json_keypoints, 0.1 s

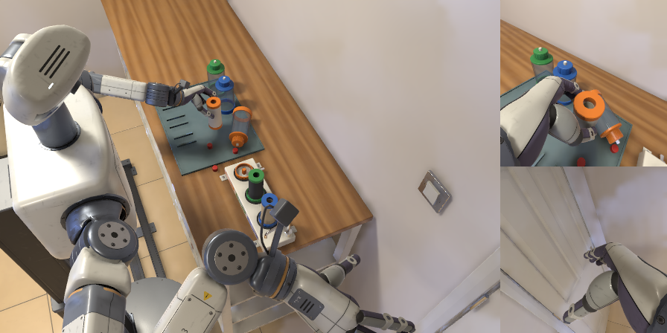R 435 -504 666, 88 0 -48, 6 -99 12, 96, tips 15 -12 123, 21 106 124, 4 106 125, -13 107 122, -28 104 102. L 470 392 155, 55 -42 -72, -61 -79 0, 42, tips 14 -16 124, 24 -73 126, 6 -75 126, -10 -43 56, -22 -42 51. Base. Camera 183 -637 1269, 23 54 -81, 93 -37 1
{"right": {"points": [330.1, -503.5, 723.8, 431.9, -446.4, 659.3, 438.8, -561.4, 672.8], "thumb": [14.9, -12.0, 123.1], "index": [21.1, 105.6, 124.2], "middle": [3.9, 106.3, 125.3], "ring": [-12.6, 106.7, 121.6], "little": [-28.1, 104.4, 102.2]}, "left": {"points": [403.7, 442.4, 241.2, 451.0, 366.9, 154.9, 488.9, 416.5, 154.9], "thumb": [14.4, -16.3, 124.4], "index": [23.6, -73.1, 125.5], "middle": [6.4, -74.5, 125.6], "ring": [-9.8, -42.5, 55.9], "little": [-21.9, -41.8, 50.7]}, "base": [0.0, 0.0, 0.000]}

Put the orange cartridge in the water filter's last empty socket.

{"right": {"points": [329.9, -503.6, 723.8, 431.6, -446.5, 659.4, 438.5, -561.5, 672.8]}, "left": {"points": [419.4, 394.7, 256.2, 460.4, 318.3, 169.9, 494.6, 351.4, 169.9], "thumb": [15.2, -32.2, 121.7], "index": [22.7, -65.8, 124.4], "middle": [6.3, -66.0, 123.5], "ring": [-9.9, -42.8, 55.8], "little": [-21.2, -41.0, 51.5]}}
